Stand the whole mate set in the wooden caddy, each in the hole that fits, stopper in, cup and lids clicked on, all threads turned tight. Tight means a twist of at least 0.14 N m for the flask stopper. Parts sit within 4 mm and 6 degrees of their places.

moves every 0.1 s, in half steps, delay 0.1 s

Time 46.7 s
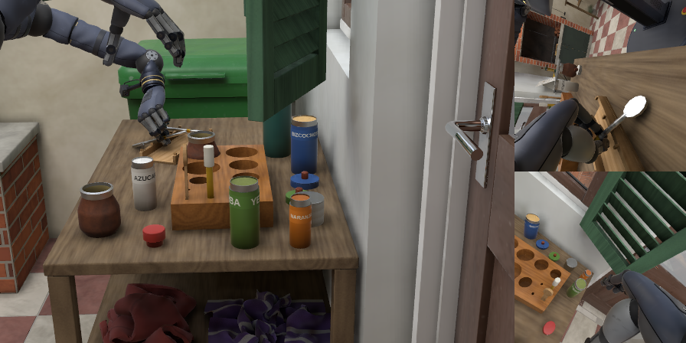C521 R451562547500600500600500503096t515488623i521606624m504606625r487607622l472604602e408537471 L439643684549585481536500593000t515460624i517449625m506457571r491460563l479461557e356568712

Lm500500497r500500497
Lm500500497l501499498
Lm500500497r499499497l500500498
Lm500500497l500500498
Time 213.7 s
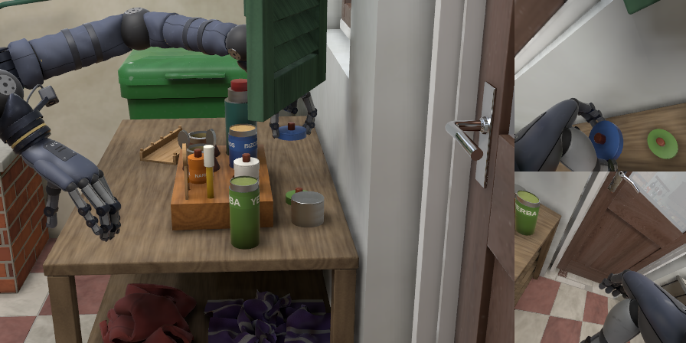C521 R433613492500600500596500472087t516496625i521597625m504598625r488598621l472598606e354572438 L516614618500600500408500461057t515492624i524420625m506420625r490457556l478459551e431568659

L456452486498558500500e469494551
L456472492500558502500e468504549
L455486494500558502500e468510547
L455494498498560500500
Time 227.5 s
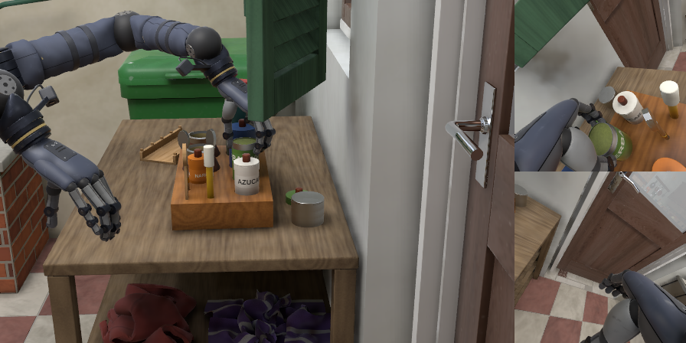C521 R433613492500600500596500472087t516496624i521597625m504598625r488598621l472598606e354572438 L492618598499600501412498548051t516488625i524422626m507422625r490457556l478459551e422571674

L500498500t500503500i500496500m500496500
Lt500507500i500492500m500492500r500501502l500501502
Lt499508500i500491500m500491500r500503503l500501504
Lr500502506l500501503
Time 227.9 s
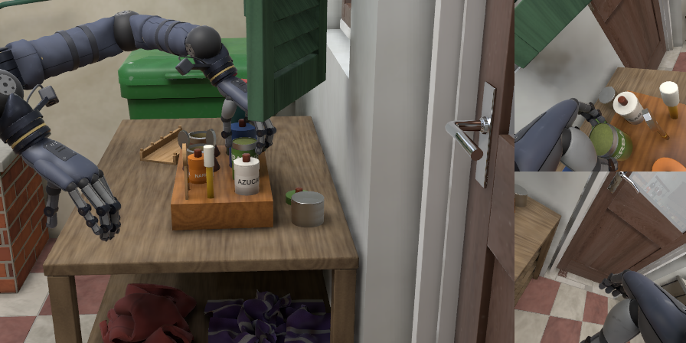C521 R433613492500600500596500472087t516496625i521597625m504598625r488598621l472598606e354572438 L492617598499600501412499548062t516493625i524416626m507416625r490458557l478459552e422571674

L500496500t499502500r500501504l501501505
L500478500t499506500i500493500m500493500
L504458499r500500502l501501504
L516450500500496500500r500500502l500500502
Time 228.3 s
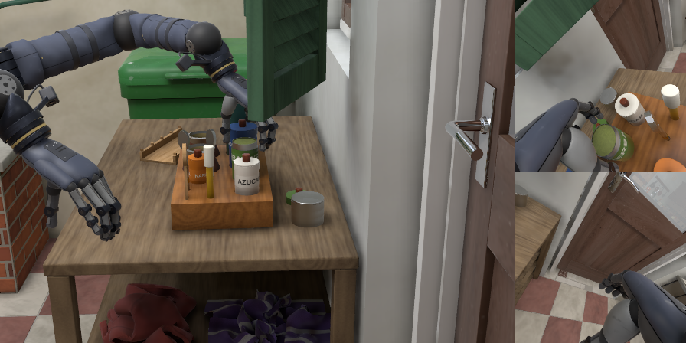C521 R433613492500600500596500472087t516496625i521597625m504598625r488598621l472598606e354572438 L492614598499600501412499548077t515499625i524407626m507408625r490460562l479461557e422570674

L535452501500490500500r500500502e511474476
L559472504500484500500r500500502l500500501e521478463
L581494505500478500500r500500502e530492451
L585526504500478498500r500500502e533506449
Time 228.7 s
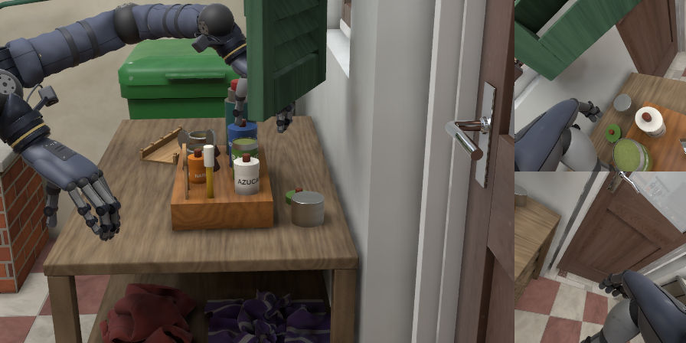C521 R433613492500600500596500472087t516496625i521597625m504598625r488598621l472598606e354572438 L502606599498600500408498539083t515502625i524405626m507405625r490460564l478461559e425566668

L579554503500478498500
L559580504500484498500
L539594503500490498500
L523592503500492498500
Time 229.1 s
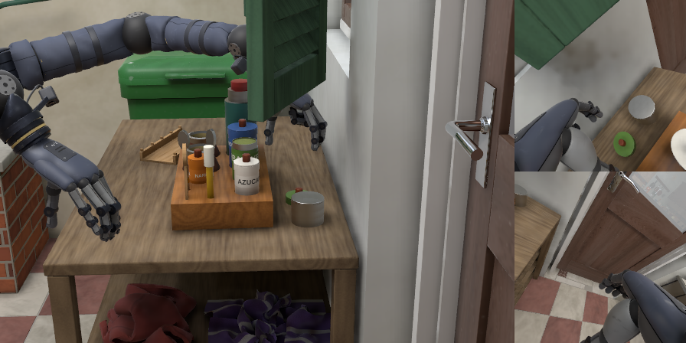C521 R433613492500600500596500472087t516496625i521597625m504598625r488598621l472598606e354572438 L517619599499600500404499526083t515502625i524405626m507405625r490460566l478461560e432570658

L512580500e509528491
L504562499
L500542500
L500522500
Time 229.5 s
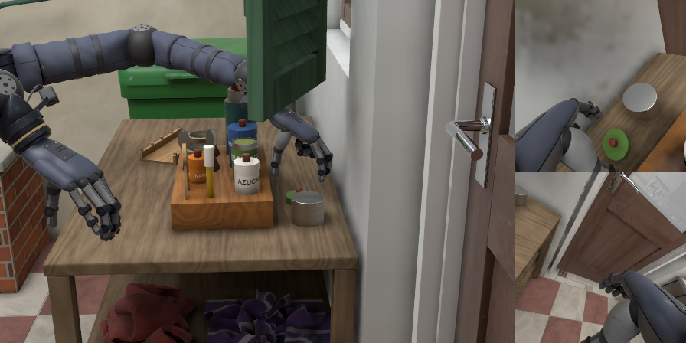C521 R433613492500600500596500472087t516496624i521597625m504598625r488598621l472598606e354572438 L520635599499600500403499524083t515502625i524405626m507405625r490460566l478461560e434577656

hold
hold
hold
L500508500t500496500i500504500m500505500
L500516502
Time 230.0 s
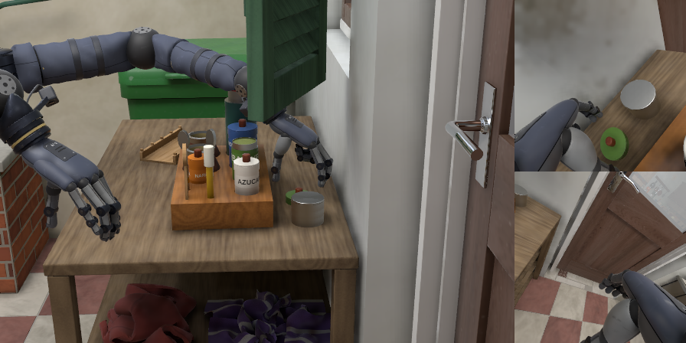C521 R433613492500600500596500472087t516496625i521597625m504598625r488598621l472598606e354572438 L520637599499600500403499524082t515502625i524405626m507405625r490460566l478461560e434578656

L500522500i500504500m500505500
L500524500t500497500i500504500m500505500
L498524500t500497500i500504500m500505500
L498524500t500497500i500504500m500505500
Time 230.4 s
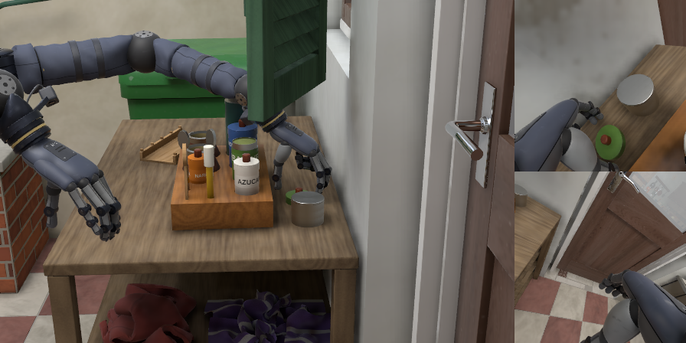C521 R433613492500600500596500472087t516496624i521597625m504598625r488598621l472598606e354572438 L520643599499600500403499524070t515497625i524411626m507413625r490460566l478461560e434581656

L500522500t500497500i500504500m500505500
L500518500t500497500i500505500m500505500
L500510500t500496500i500505500m500505500
Li500505500m500505500
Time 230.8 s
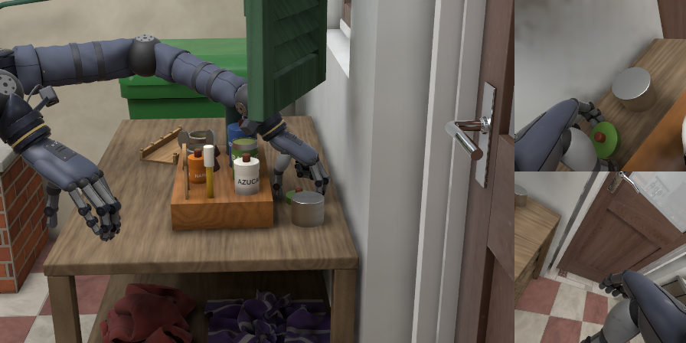C521 R433613492500600500596500472087t516496625i521597625m504598625r488598621l472598606e354572438 L520646600499600500403499524062t515494625i524416626m507418625r490460566l478461560e435582655

Lt500496500i500505500m500505500
Lt500496500i500505500m500505500
Lt500496500i500505500m500502500
Lt500501500i500505500m499500500
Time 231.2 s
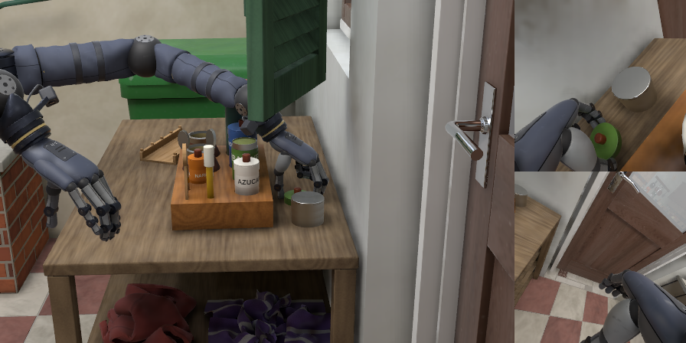C521 R433613492500600500596500472087t516496624i521597625m504598625r488598621l472598606e354572438 L520646599499600500403499524054t515491625i524422626m507422626r490460566l478461560e435583655

Lt501495500i499503500m500503499
Lt501483498i499507499m500508498r500500498l501500498
Lt502471495i499512497m500513496r500500497
Lt502470494i499513497m499513496l501500497
Lt502469494i498516497m499516496r500500497
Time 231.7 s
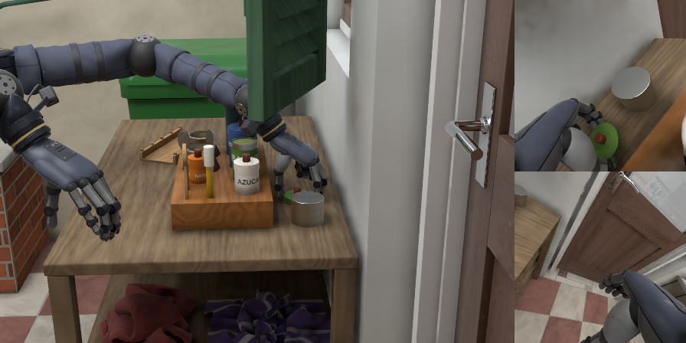C521 R433613492500600500596500472087t516496625i521597625m504598625r488598621l472598606e354572438 L520646599499600500403499524051t515489624i524423626m506424625r490460564l479461558e435583655

Lt502470494r500500497l501500497
Lr500500497
Lr500500497l500500498
L500496500i499516497r500500497l500500498
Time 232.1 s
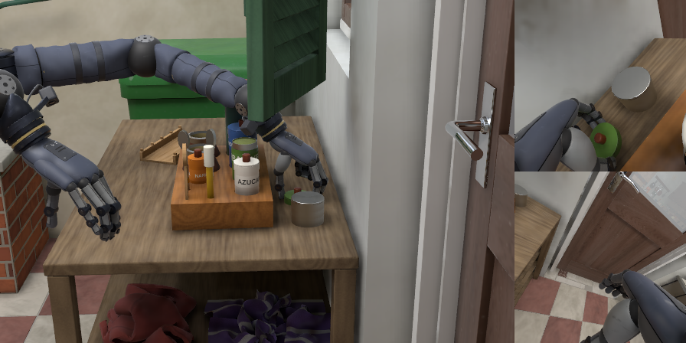C521 R433613492500600500596500472087t516496625i521597625m504598625r488598621l472598606e354572438 L520646600499600500403499524050t515489624i523423625m506424625r490460561l480461555e435583655

L500474500
L500450500r500499498l500499498e495472505
L496428501
L492416501
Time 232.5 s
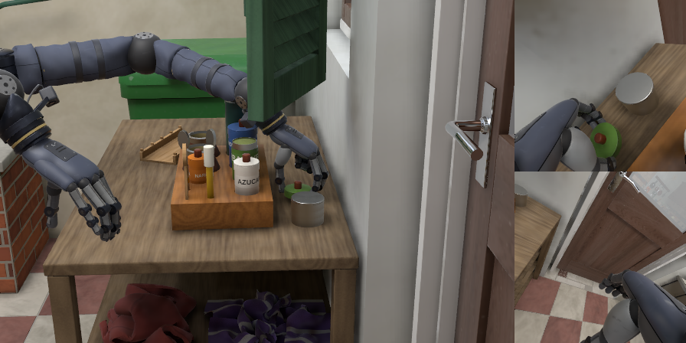C521 R433613492500600500596500472087t516496624i521597625m504598625r488598621l472598606e354572438 L520641600499600500403500524050t515489624i524423625m506424625r491460558l479460553e434580656

L488408500r499499499l500499499
L482406499
L471404498e484454514
L460408500r500498499l500499499
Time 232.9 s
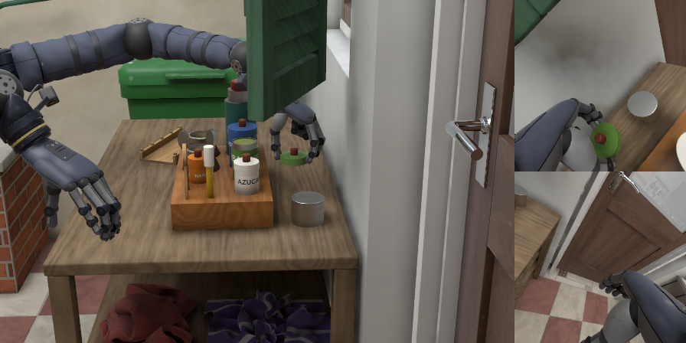C521 R433613492500600500596500472087t516496624i521597625m504598625r488598621l472598606e354572438 L517621599500600500403500524050t515489624i524423625m506424625r490459557l478459551e432572658

L445420500
L433438497
L425462496
L425488496
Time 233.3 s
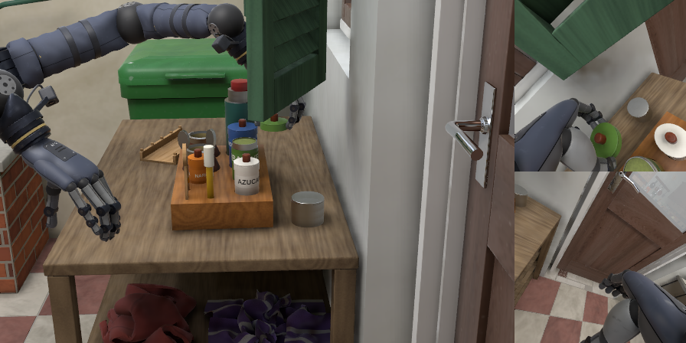C521 R433613492500600500596500472087t516496625i521597625m504598625r488598621l472598606e354572438 L506604599500600500403500524050t515489624i524423625m506424625r490457556l478458551e427564664

L441516498e478498531
L462534499
L480540499
L492538499
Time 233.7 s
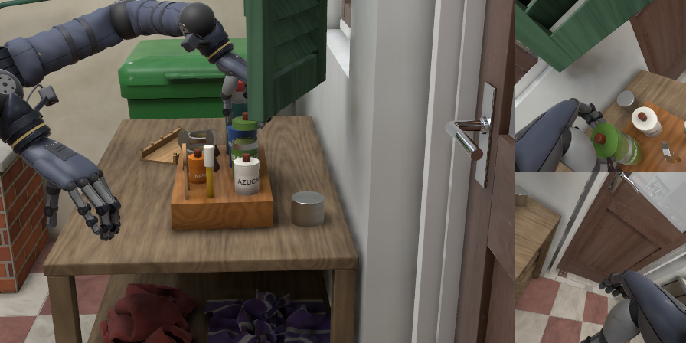C521 R433613492500600500596500472087t516496625i521597625m504598625r488598621l472598606e354572438 L493605599500600500403500524050t515489624i524423625m506424625r490457556l478458551e422564671

L498522498
hold
hold
hold
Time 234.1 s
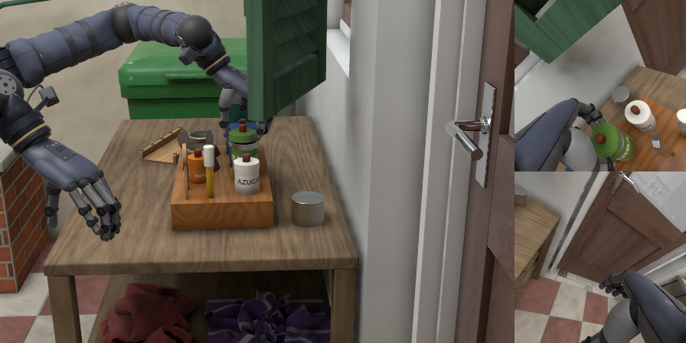C521 R433613492500600500596500472087t516496625i521597625m504598625r488598621l472598606e354572438 L491611598499600500403499524050t515489624i524423625m506424625r490457556l478458551e423566672

L502500500t502459489i498521495m500520493
L506500499502500498500t502457488i498523495m500521493
L506502499t503456487m500522492
L502506500
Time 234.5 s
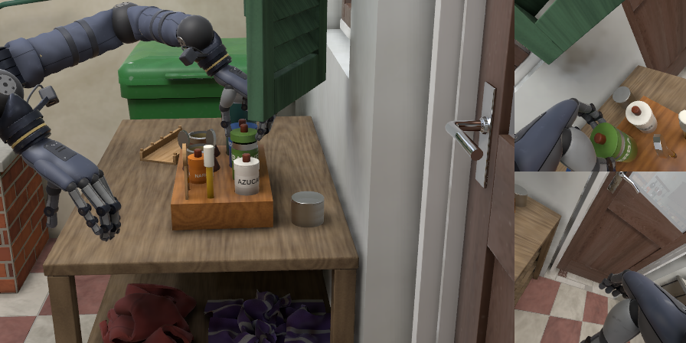C521 R433613492500600500596500472087t516496624i521597625m504598625r488598621l472598606e354572438 L492611598500600500403500524049t513488624i525424625m506424625r490457556l478458551e423566671

L500510500
L500510500
L500510500
L500512500
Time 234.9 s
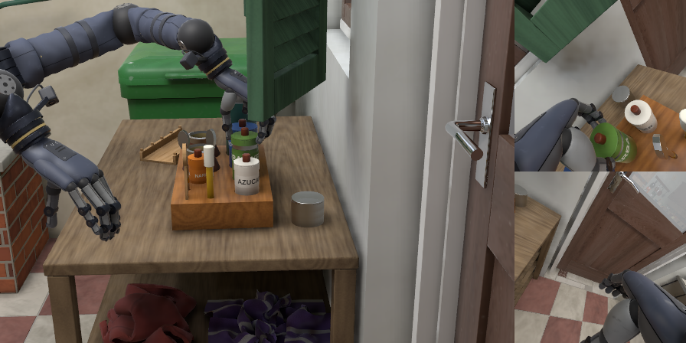C521 R433613492500600500596500472087t516496625i521597625m504598625r488598621l472598606e354572438 L493613598500600500403500524049t513488624i525424626m507424625r490457556l478458551e423566671

L500510502t506456487
L500510502
L500510500
L498512500
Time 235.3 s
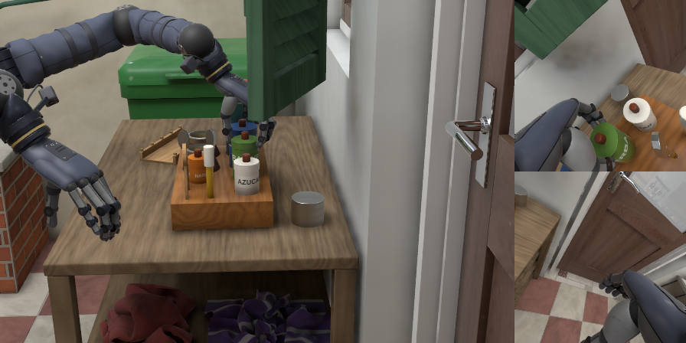C521 R433613492500600500596500472087t516496625i521597625m504598625r488598621l472598606e354572438 L493615598501600500403500524049t514488624i525424626m507424625r490457556l478458551e423567672

L500516500
L500520500t507456487i496523494
L500520500
L500520502
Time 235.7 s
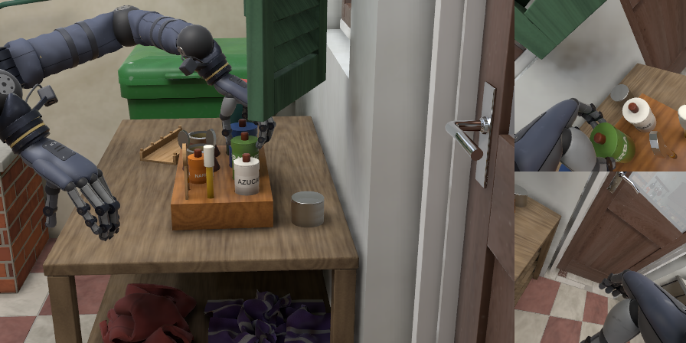C521 R432613492500600500596500472087t516496625i521597625m504598625r488598621l472598606e354572438 L492615598501600500403501524049t514488624i524424626m507424625r490457556l478458551e423568672

hold
hold
L500510502t503476496i499511498m499511497
L500502502t499500500i500501500m500501500
Lt500501500i500499500m500499500
